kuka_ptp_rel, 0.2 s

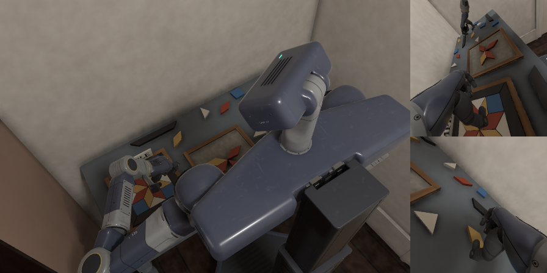R joints 99 37 -91 107 42 -66 -5, 433 -327 40, 0 1 -100, 99 14 0, 23, tips 16 21 107, 16 73 107, 6 44 74, -10 40 66, -22 39 59. L joints 82 71 -102 107 99 -61 -56, 371 224 87, 0 -1 -100, -26 97 0, 33, tips 16 -14 108, 16 -80 110, 6 -43 74, -10 -40 66, -22 -39 59. Torso joints 608. Base. Camera -238 335 1133, 54 -25 -81, -52 -85 -8

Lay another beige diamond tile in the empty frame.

R: PTP_REL {A1 0.40, A2 -0.47, A3 0.01, A4 -1.90, A5 -0.49, A6 1.49, A7 -0.67}
R: GRIP(22.9)
L: GRIP(33.1)
